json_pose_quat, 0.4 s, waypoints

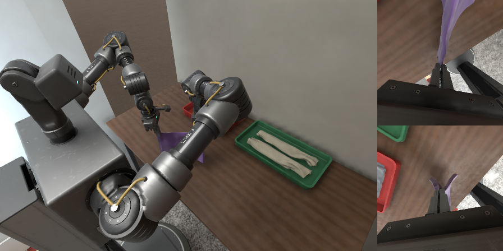R 527 -22 1067, 0 0 -100, -73 -68 0, 2. L 379 138 1068, 8 -8 -99, -73 -68 -1, 4. Base. Camera 66 -509 1755, 45 57 -68, 73 -68 -9
{"right": {"position": [0.527, -0.022, 1.067], "rotation": [0.001, -0.918, 0.397, -0.001], "gripper": 0.002}, "left": {"position": [0.379, 0.138, 1.068], "rotation": [0.019, 0.916, -0.398, 0.053], "gripper": 0.004}, "base": [0.000, 0.000, 0.000]}

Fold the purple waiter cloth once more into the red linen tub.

{"right": {"position": [0.502, -0.016, 1.070], "rotation": [0.009, -0.866, 0.500, -0.006], "gripper": 0.000}, "left": {"position": [0.395, 0.174, 1.070], "rotation": [0.019, 0.863, -0.502, 0.054], "gripper": 0.000}, "base": [0.001, 0.000, 0.000]}
